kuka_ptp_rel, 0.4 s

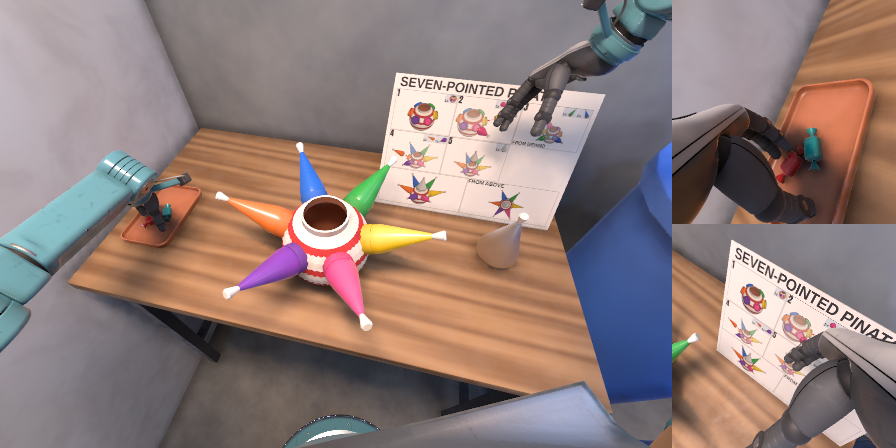R joints 111 66 -102 73 -70 76 -149, 517 -416 272, -32 50 -80, 86 -20 -47, 96, tips 15 -12 123, 21 106 124, 4 107 125. L joints 63 25 -61 54 22 -69 65, 652 322 32, -5 8 -100, -83 -56 0, 59, tips 15 -9 125, 22 -84 125, 4 -84 125. Torso joints 322. Base. Camera 136 -15 571, 60 -12 -79, -20 -98 0

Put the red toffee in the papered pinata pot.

L: PTP_REL {A1 0.21, A2 -0.57, A3 0.65, A4 -2.00, A5 -0.05, A6 0.85, A7 0.90}
L: GRIP(51.7)
L: SET_thumb({thumb_x -0.1, thumb_y -5.7, thumb_z 0.0})
L: SET_index({index_x -1.0, index_y 4.1, index_z 0.0})
L: SET_middle({middle_x 0.0, middle_y 4.2, middle_z 0.0})
